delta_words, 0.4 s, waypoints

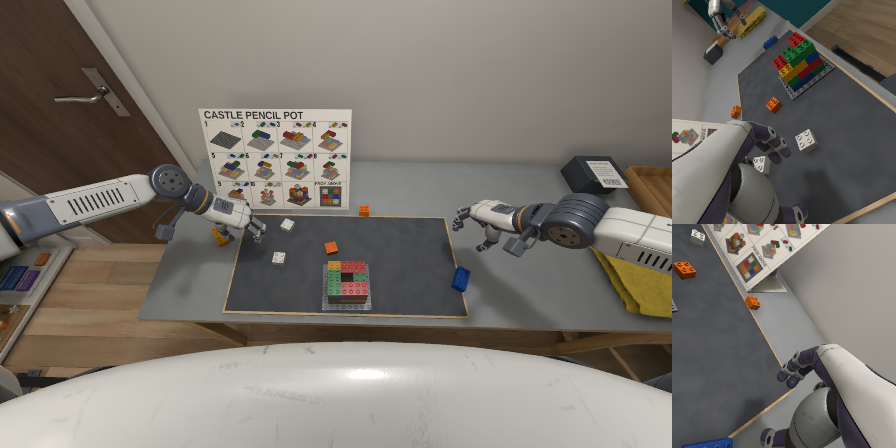R 329 555 314, 0 100 0, -51 0 86, 55, tips 14 12 125, 24 81 126, 6 82 125, -10 40 66, -22 39 59. L -242 597 333, 0 100 -1, -100 0 0, 54, tips 15 -12 124, 24 -81 125, 6 -81 125, -10 -40 66, -21 -39 59. Base. Head -1 58. Camera 697, 0 85 53, 100 0 0

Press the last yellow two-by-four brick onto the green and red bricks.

R near 1 open 1t500500500i500500500m499500500r500500499l500500500 L left 85 down 20 away 40 ccw 28 open 1t500500500i500500500m500500500r500500500l501500500 B500500500
